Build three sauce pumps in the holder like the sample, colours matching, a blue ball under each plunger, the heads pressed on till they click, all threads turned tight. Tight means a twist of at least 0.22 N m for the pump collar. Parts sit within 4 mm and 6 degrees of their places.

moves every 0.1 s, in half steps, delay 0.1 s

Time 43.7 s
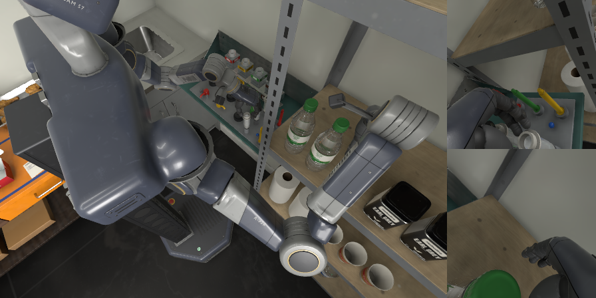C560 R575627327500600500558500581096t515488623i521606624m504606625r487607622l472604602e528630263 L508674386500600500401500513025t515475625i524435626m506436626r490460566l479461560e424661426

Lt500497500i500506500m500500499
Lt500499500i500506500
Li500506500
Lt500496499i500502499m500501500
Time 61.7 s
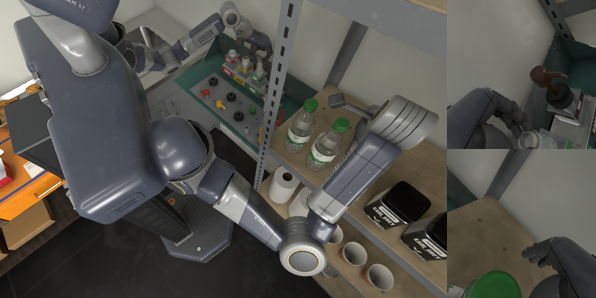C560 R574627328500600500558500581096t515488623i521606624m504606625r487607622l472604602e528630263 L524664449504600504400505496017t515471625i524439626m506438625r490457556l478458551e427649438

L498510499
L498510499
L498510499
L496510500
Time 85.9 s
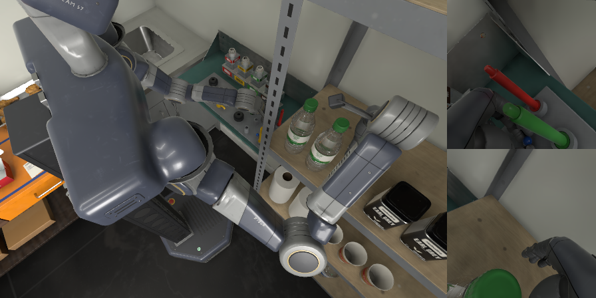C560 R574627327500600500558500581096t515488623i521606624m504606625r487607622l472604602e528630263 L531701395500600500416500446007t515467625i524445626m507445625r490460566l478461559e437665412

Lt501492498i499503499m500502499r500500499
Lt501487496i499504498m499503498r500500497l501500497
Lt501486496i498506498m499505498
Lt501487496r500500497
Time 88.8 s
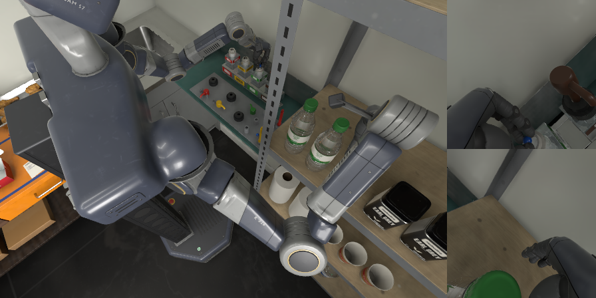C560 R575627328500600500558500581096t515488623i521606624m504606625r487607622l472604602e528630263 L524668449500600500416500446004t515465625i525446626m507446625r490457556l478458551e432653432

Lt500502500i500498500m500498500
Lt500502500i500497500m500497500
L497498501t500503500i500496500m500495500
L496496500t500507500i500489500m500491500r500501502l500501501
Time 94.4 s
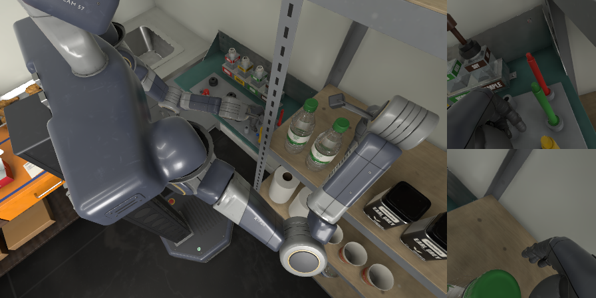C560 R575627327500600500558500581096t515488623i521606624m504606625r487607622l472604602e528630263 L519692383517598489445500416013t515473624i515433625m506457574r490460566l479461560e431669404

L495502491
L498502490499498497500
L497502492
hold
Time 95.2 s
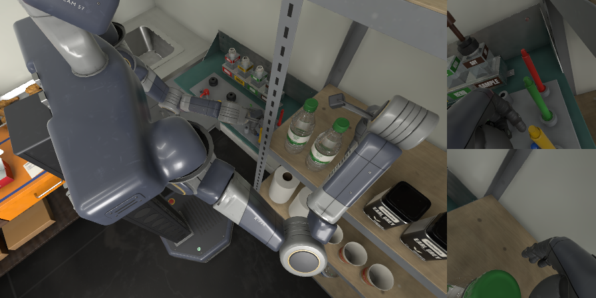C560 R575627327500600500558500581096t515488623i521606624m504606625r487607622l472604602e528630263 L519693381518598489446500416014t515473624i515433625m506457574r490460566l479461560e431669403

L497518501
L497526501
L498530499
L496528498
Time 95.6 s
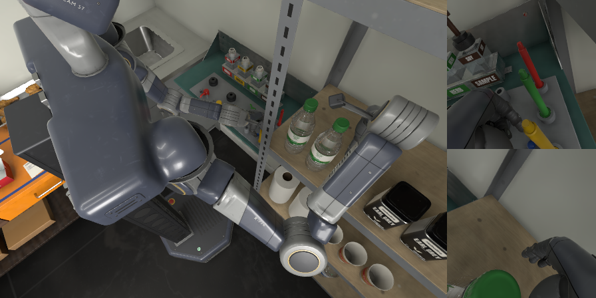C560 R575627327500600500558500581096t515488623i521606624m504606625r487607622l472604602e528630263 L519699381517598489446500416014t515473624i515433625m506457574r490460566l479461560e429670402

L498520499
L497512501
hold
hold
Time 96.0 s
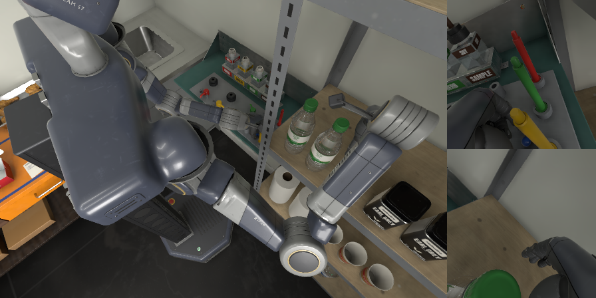C560 R574627327500600500558500581096t515488623i521606624m504606625r487607622l472604602e528630263 L519701381518598489446500416013t515473624i515433625m506457574r490460566l479461560e428671402

Lt500494500i500504500
hold
Lt500494500i500505500
Lt500494500i501505500
Lt500495500i501505500
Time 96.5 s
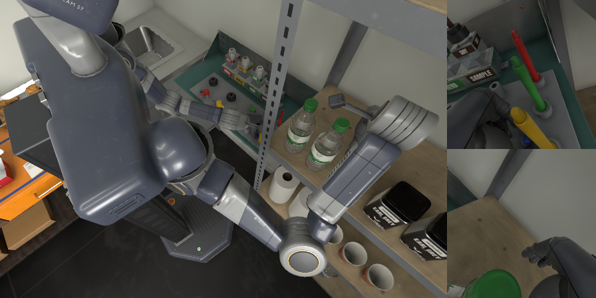C560 R574627327500600500558500581096t515488623i521606624m504606625r487607622l472604602e528630263 L519701381518598489446500416007t515469625i515438625m506457574r490460566l479461560e428671402

Lt500494499i501505500
Lt499493499i500505500
Lt500497499i500501499
Lt500494498i501506498m500500499r500500499l500500499
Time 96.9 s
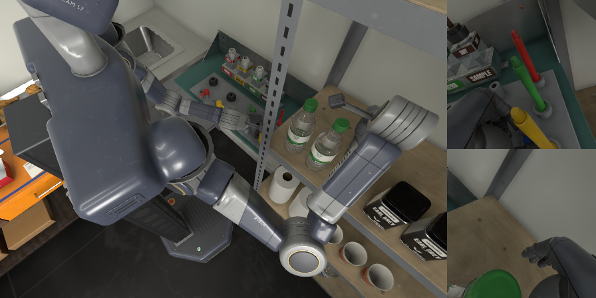C560 R575627327500600500558500581096t515488623i521606624m504606625r487607622l472604602e528630263 L519701381518598489446500416002t515466625i516441626m506457574r490460566l479461560e428671402

Lt501490496i502510496m500500497r500500497l500500497
Lt501488496i502512496l501500497
Li501511496m500500497r500500497
Lm500500497r500500497l501499498
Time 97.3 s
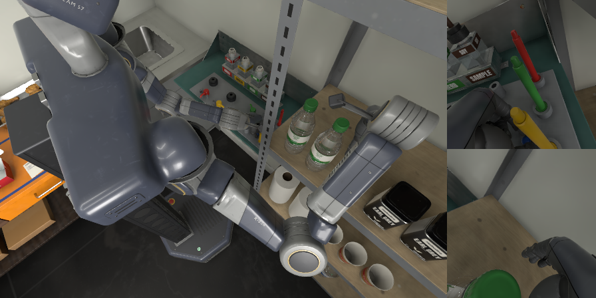C560 R575627327500600500558500581096t515488623i521606624m504606625r487607622l472604602e528630263 L519702381518598489446500416000t516465624i517442625m506457571r490460563l479461557e428671402

Lm500500497l501499498
Lm500500497r500500497l500500498
Lm500500497r500500497l500500498
hold
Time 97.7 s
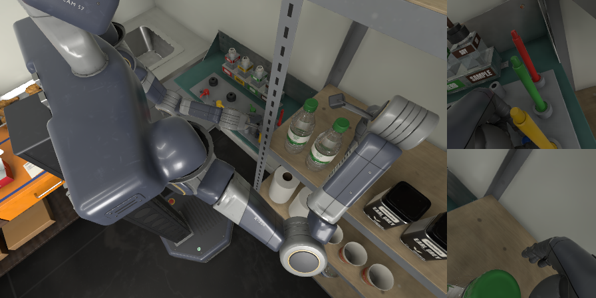C560 R575627327500600500558500581096t515488623i521606624m504606625r487607622l472604602e528630263 L519702381518598489446500416000t516465624i516442625m506456567r490460560l479460554e428671402

L497492501i501510497m500500497r500499497l500499498
L497478503t500490497i501509497m500500497l500499498e512494512
L494458517500500500500e510492516
L488444541501502503500t501491498m500499498r499499499l500499499
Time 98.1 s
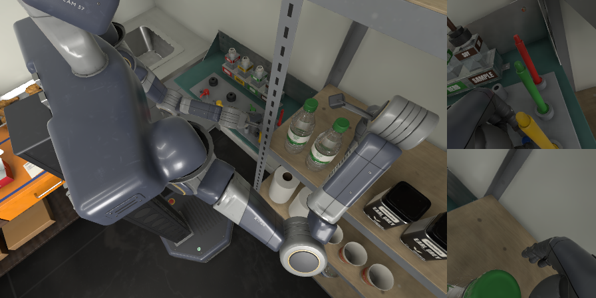C560 R575627327500600500558500581096t515488623i521606624m504606625r487607622l472604602e528630263 L518697382517598489446500416001t515465624i516442625m507456564r490459557l479459552e429670403

L483442562l500499499
L479452581503502503500i501508497r499498499
L475462590504502506500
L475468594504502506500
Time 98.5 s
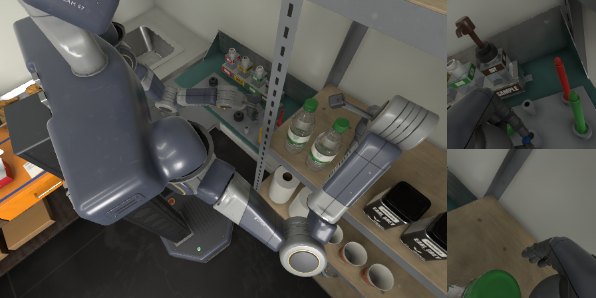C560 R574627327500600500558500581096t515488623i521606624m504606625r487607622l472604602e528630263 L514686399514599490445500417001t515465625i516442625m507455563r490457556l478458551e425670406

L475472594503502503500e479498521
L475472594503502503500
L475470594505502504500
L475470594504502506500
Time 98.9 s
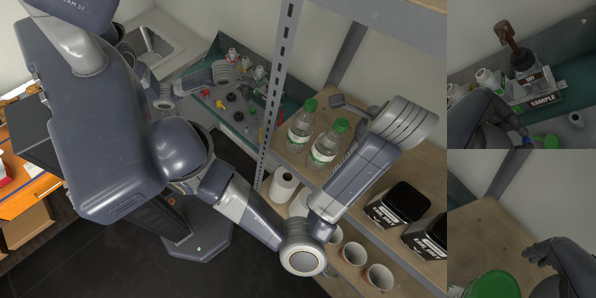C560 R575627327500600500558500581096t515488623i521606624m504606625r487607622l472604602e528630263 L509680419510599492443500418001t515465625i516442625m507455563r490457556l478458551e421670411

L474472596504502506500
L474472596505502504500
L475472594505502504500e493482541
L475470594505504504500
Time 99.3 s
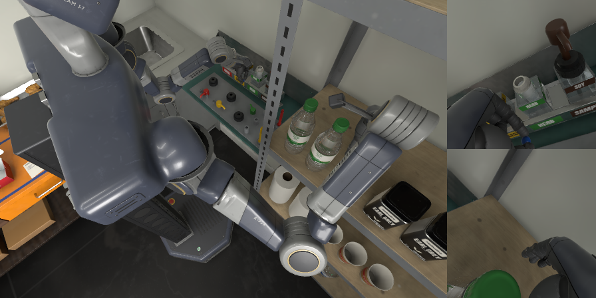C560 R575627327500600500558500581096t515488623i521606624m504606625r487607622l472604602e528630263 L504674440506600495442500419001t515465625i516442625m507455563r490457556l478458551e420667418

L474470596503504503500
L475472594503502503500
L475472594505502504500
L475470594505502504500
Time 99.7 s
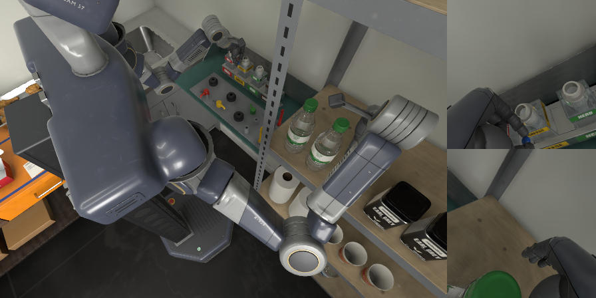C560 R574627328500600500558500581096t515488623i521606624m504606625r487607622l472604602e528630263 L499668462503600498440500420001t515465625i516442625m507455563r490457556l478458551e419661427

L475474590505502504500e495466544
L476480583
L481492566502500501500
L488508541
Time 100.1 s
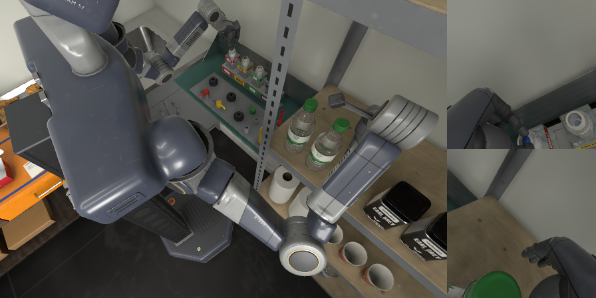C560 R574627328500600500558500581096t515488623i521606624m504606625r487607622l472604602e528630263 L495664480500600499439500421001t515465625i516442625m507455563r490457556l478458551e418656434

L493518521502500501500
L495520506
L498514499
L499506497500500500500
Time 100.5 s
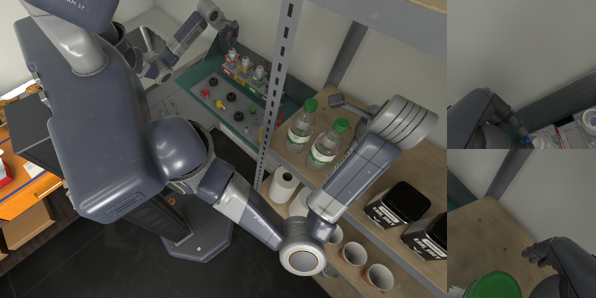C560 R574627328500600500558500581096t515488623i521606624m504606625r487607622l472604602e528630263 L494668483500600500439500421001t515465625i516442625m507455563r490457556l478458551e417657433

hold
hold
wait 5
L498496499t501496499i501504499
Lt500499500i500501500
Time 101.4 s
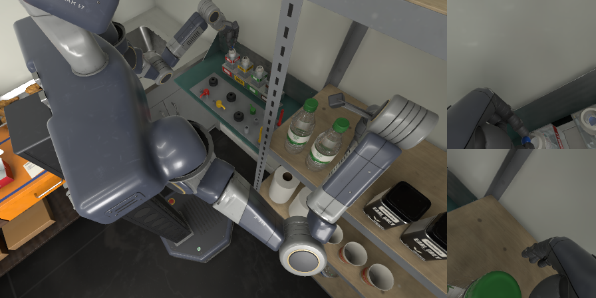C560 R574627328500600500558500581096t515488623i521606624m504606625r487607622l472604602e528630263 L494668483500600500439500421001t515465625i516442625m507455563r490457556l478458551e417657434

Lt500502500i500498500
Lt500503500i500497500
Lt500504500i499496500
L497496497t500508500i499492500m500500502r500501502l500501501
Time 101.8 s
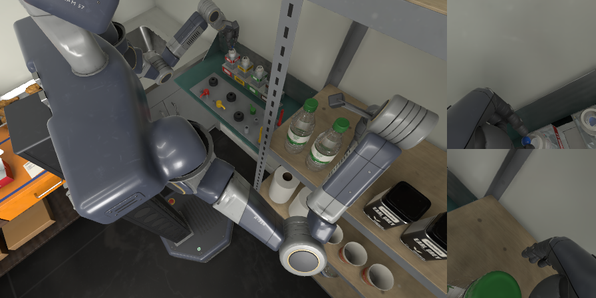C560 R574627328500600500558500581096t515488623i521606624m504606625r487607622l472604602e528630263 L494668483500600500439500421006t515468625i516439625m507455563r490457556l478458551e417656434

L500486491500502500500t500512500i499488500m500500504r501503503l501503503
L503476479500504500500m500501504r500502506l500501504
L510478449500508500500m500501507r500501504l500501503
L517488418500514500500m500501507r500500503l500499504
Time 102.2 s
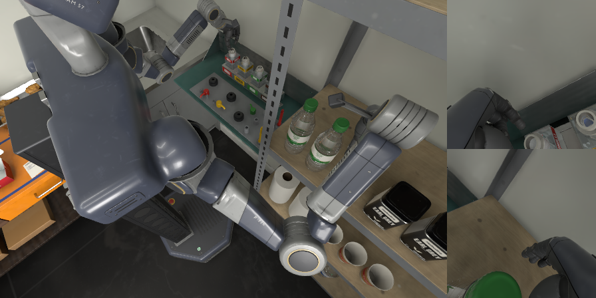C560 R574627328500600500558500581096t515488623i521606624m504606625r487607622l472604602e528630263 L495664477500600500436500423022t515479625i515427625m507456568r490460561l478460555e418656434

L522496402500516500500r500500502l501501504e506514483
L521496404498516499500r500500502l501501504
L515498428498512499500m500500502r500500502
L509500451r500500502
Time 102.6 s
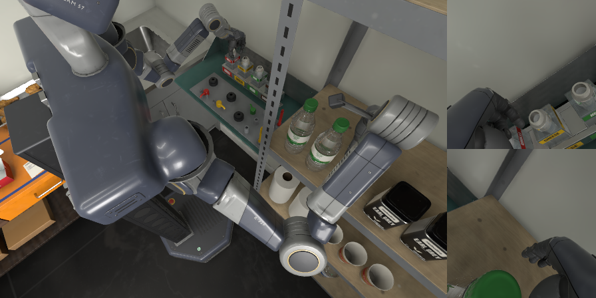C560 R574627327500600500558500581096t515488623i521606624m504606625r487607622l472604602e528630263 L500663458500600500428500430023t515480625i515427625m507457573r490460564l479461559e420659430

L502498477500502500500r500500502
Lr500500502
L497500501
hold
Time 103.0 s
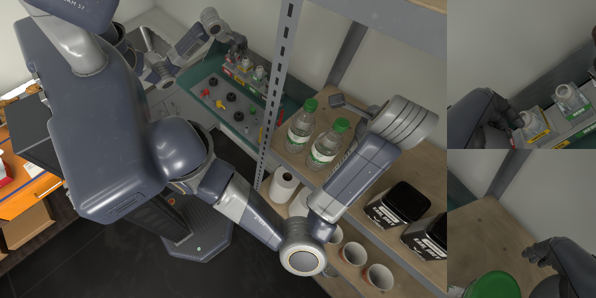C560 R575627328500600500558500581096t515488623i521606624m504606625r487607622l472604602e528630263 L501663455500600500428500431023t515480625i515427625m507457574r490460566l479461559e420660429

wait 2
Lt500501500i500498501
Lt500507501i501490501m499499511
Lt500519501i502480501m498490532
Lt500527499i505475499m497463547
Lt500525497i505479498m500445538
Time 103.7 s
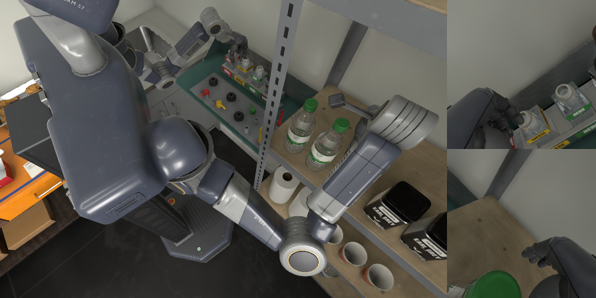C560 R574627328500600500558500581096t515488623i521606624m504606625r487607622l472604602e528630263 L501663455500600500428500431044t515492626i516412627m505454596r490460566l479461559e420660429

Li507487498m502453519
Lm502469503
Lm501486500
hold
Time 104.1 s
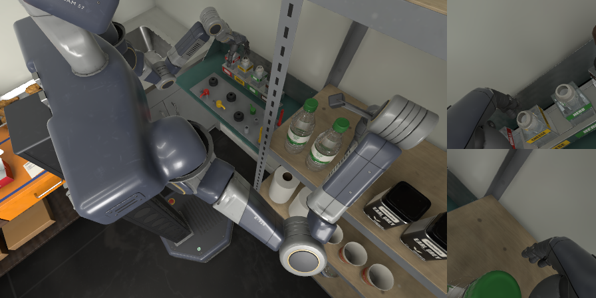C560 R575627328500600500558500581096t515488623i521606624m504606625r487607622l472604602e528630263 L501663455500600500428500431096t515511623i523396625m506398625r490460566l479461559e420660429

hold
hold
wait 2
L500500485t500488502i500506501m500506500
L506500468500502500500t500483502i500511501m500512500
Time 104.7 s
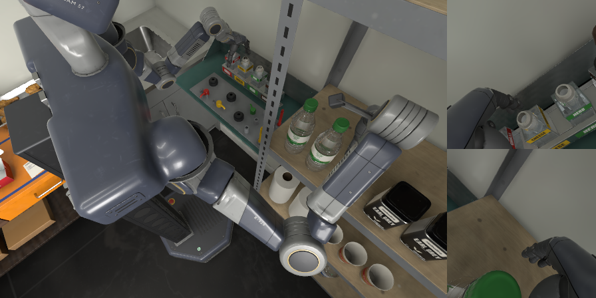C560 R574627328500600500558500581096t515488623i521606624m504606625r487607622l472604602e528630263 L501663454500600500428500431096t515510623i524398626m506395626r490460566l479461559e420660429

L510502448500506500500t500484501i500510500
L513504431500510500500t500489500m500511500
L516506420500512500500t500490500i500506499m500512500
L519506414500514500500t500486500i500509500m500512500e516502490
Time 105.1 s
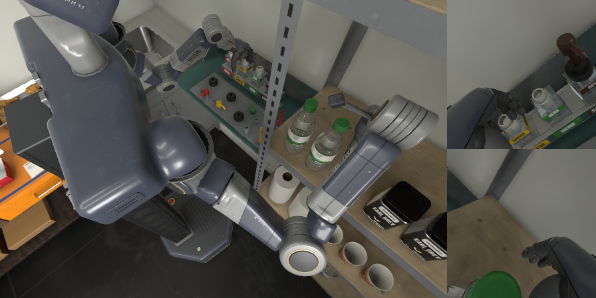C560 R574627328500600500558500581096t515488623i521606624m504606625r487607622l472604602e528630263 L504664440500600500423500436067t515492625i524409626m506410626r490460566l479461559e423662425

L520506412500516500500i500510500m500512500
L520504412500516500500t500497500i500510500m500511500
L519506410498516499500t500498500i500510500m500505500
L519506410498516499500t500498500i500505500m500505500
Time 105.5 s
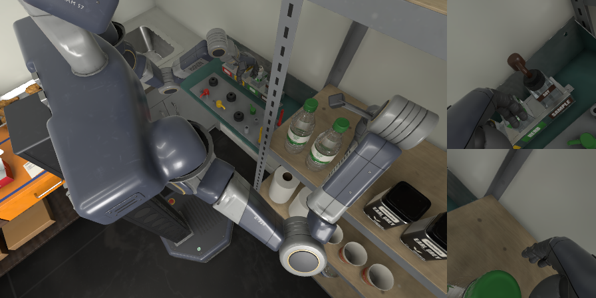C560 R575627327500600500558500581096t515488623i521606624m504606625r487607622l472604602e528630263 L509666420500600500416500446045t515483625i524422626m506424626r490460566l479461559e427662422

L519506410500516500500t500501500i500501500m500501500
L519506410500516500500t500495499i500503499m500505499r500500499l500500499e534494493
L519506410498518499500t500499500i500502500m500501500r500499500l500500501
L520504412498518499500i500502500r500500501
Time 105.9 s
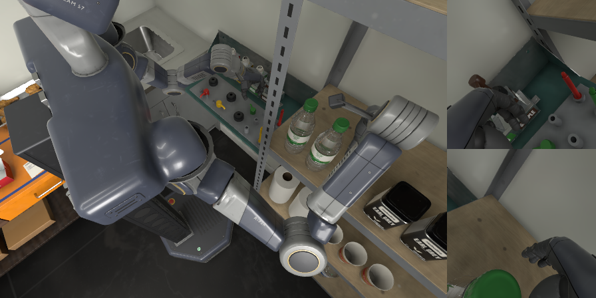C560 R575627327500600500558500581096t515488623i521606624m504606625r487607622l472604602e528630263 L514667400500600500410500457038t515479624i524426625m506427625r490460565l478461559e434662420

L520504412500516500500r500500501l500500501
L519506414500514500500
L517506418498512499500
L516504426498512499500
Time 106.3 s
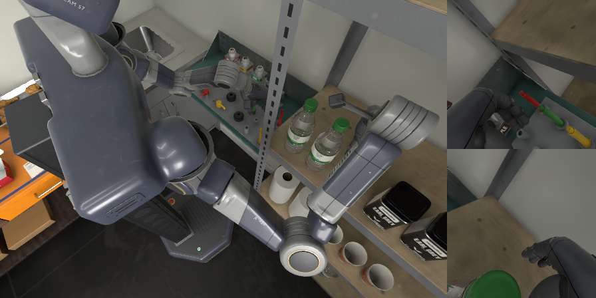C560 R575627327500600500558500581096t515488623i521606624m504606625r487607622l472604602e528630263 L519669381499600500406499467039t515480625i524426626m506426626r490460567l478461560e443660415

L509502445e529488489
L505500465
L501500483
L498500495
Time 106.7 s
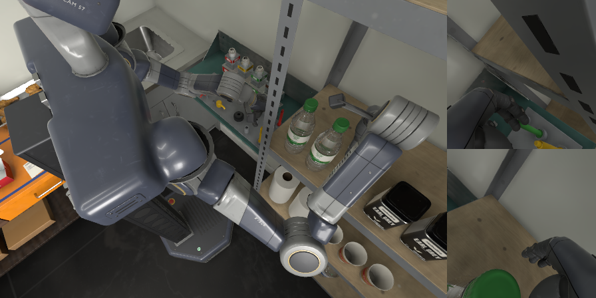C560 R575627327500600500558500581096t515488623i521606624m504606625r487607622l472604602e528630263 L521669372499600500405499470039t515480625i524426626m506426626r490460567l478461560e448658412

hold
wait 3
L497500503
hold
hold
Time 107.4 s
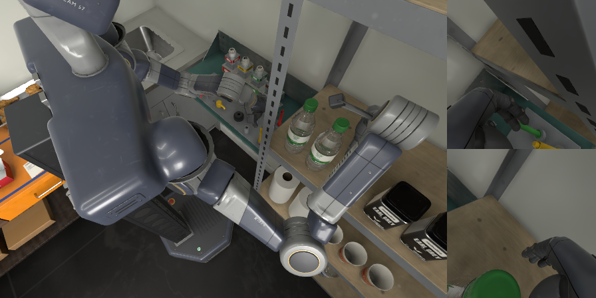C560 R575627327500600500558500581096t515488623i521606624m504606625r487607622l472604602e528630263 L521669372500600499405499470039t515480625i524426626m506426626r490460567l478461560e448658412

hold
L496510500501502498500t500494500i500506500m500506500
L496522500
L496532500t500494500i500506500m500506500
L496538500t500495500i500506500m500506500
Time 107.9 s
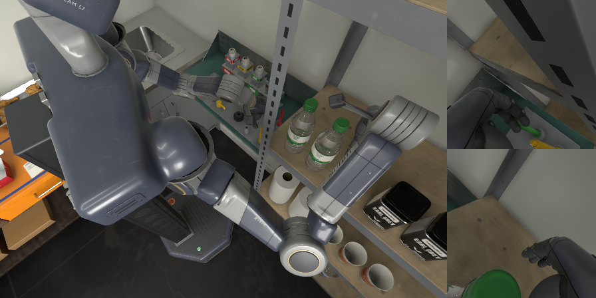C560 R575627327500600500558500581096t515488623i521606624m504606625r487607622l472604602e528630263 L521673372500600500404500471029t515475625i524431626m506432626r490460567l478461560e445660412

L496536498t500495500i500506500m500506500
L497528501t500495500i500506500m500506500
L497514501t500495500i500506500m500506500
Lt500495500i500506500m500506500
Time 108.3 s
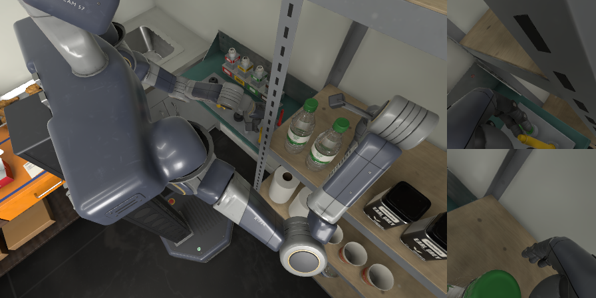C560 R575627327500600500558500581096t515488623i521606624m504606625r487607622l472604602e528630263 L521680372500600500404500471017t515470625i524438626m506438626r490460567l478461560e441663411

Lt500494500i500507500m500506500
Lt500494500i500507500m500506500
Lt500494499i500507499m500506499
Lt500496499i500503499m500502499l501500499
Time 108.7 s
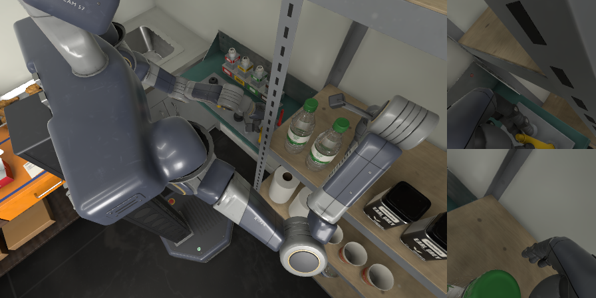C560 R575627327500600500558500581096t515488623i521606624m504606625r487607622l472604602e528630263 L521680372500600500404500471005t515465625i524445626m506445626r490460567l478461560e441663411

L497500501t501492497i499503498m500503498r500500498l501500498
Lt501487496i498504498m500504497r500500497l501500497
Lt501487496i498506498m500505497r500500497
Li498507498m500506497r500500497l501500497
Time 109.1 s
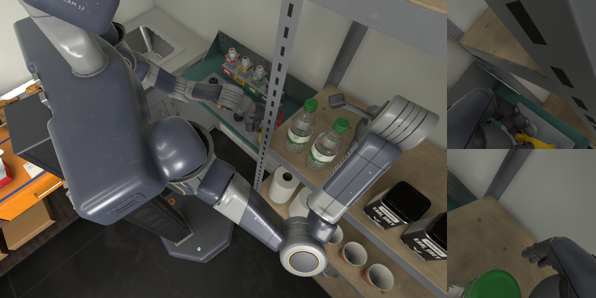C560 R575627327500600500558500581096t515488623i521606624m504606625r487607622l472604602e528630263 L521680372500600500404500471003t515463625i524445626m506445626r490460564l479461558e441663411

L496496500i498508497r500500497
L497484501r500500497l501500497
L498470505t501488496r500500497
L495462522
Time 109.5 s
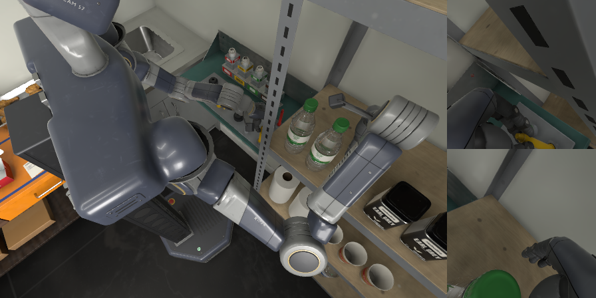C560 R575627327500600500558500581096t515488623i521606624m504606625r487607622l472604602e528630263 L521678372500600500404500471003t515463625i524446626m507445625r490460561l480461555e443662411

L491458544r500499497l500499498
L488460569e487490534
L486464590502502501500e473492540
L484466598503504499500r499499498l500499499e467494538
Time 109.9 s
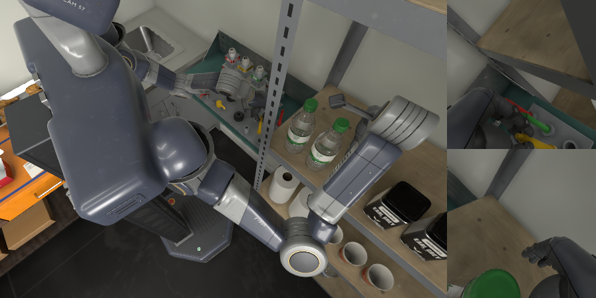C560 R575627327500600500558500581096t515488623i521606624m504606625r487607622l472604602e528630263 L519670383500600500404500471003t515463625i524446626m507445625r491459558l479460552e440660418

L484466598e468494536
L484468598500502500500e474492534
L484468598500502500500r500499499l500499499e476490533
L484468598500502500500e478486534
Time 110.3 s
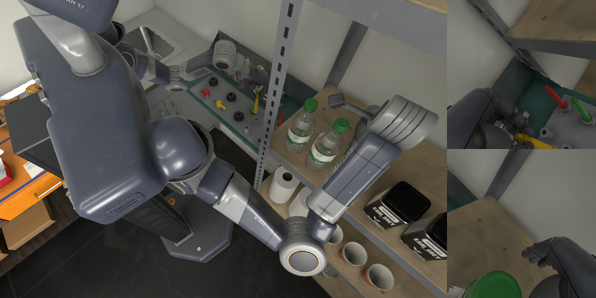C560 R575627327500600500558500581096t515488623i521606624m504606625r487607622l472604602e528630263 L516662405501600501404501473003t515463625i524446626m507445625r490459557l479459552e433658425

L484466598502502501500e480482535
L484466598503504499500e483480534
L485468596e483478534
L485468596501502498500
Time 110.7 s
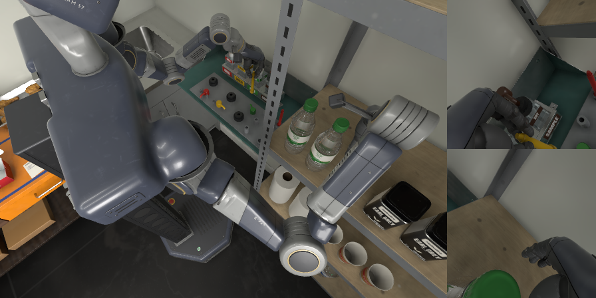C560 R575627327500600500558500581096t515488623i521606624m504606625r487607622l472604602e528630263 L514655427501600502403501475003t515463625i524446626m507445625r490458556l478458551e429654433

L484466598
L484466598500502500500
L485468596500504500500
L485470592
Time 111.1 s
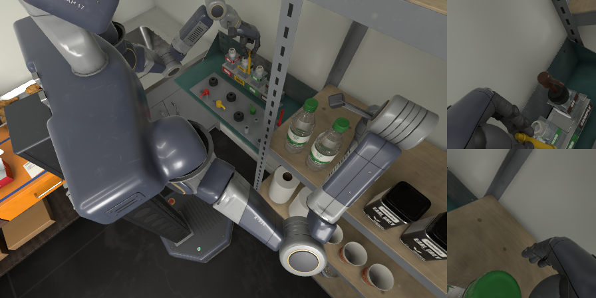C560 R574627328500600500558500581096t515488623i521606624m504606625r487607622l472604602e528630263 L511648449501600502403502477003t515463625i524446626m507445625r490458556l478458551e427648440

L486476584
L490490561503500499500
L492504538
L494506517
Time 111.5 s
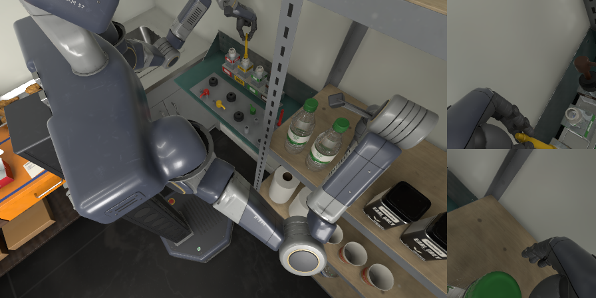C560 R574627328500600500558500581096t515488623i521606624m504606625r487607622l472604602e528630263 L509645465502600502402502478003t515463625i524446626m507445625r490458556l478458551e426644443

hold
L498500499
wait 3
L499500497
hold
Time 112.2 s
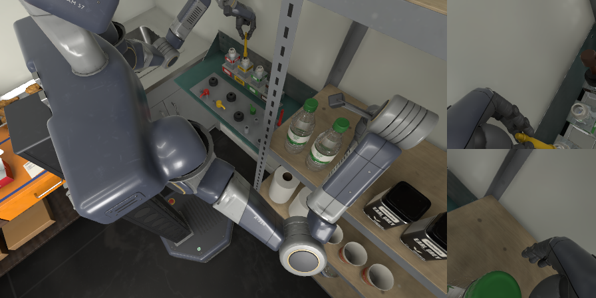C560 R574627328500600500558500581096t515488623i521606624m504606625r487607622l472604602e528630263 L509646466502600502402502478003t515463625i524446626m507445625r490458556l478458551e426644443

hold
hold
L496500498498500499500
L496502498t502488496i499507498r500499500
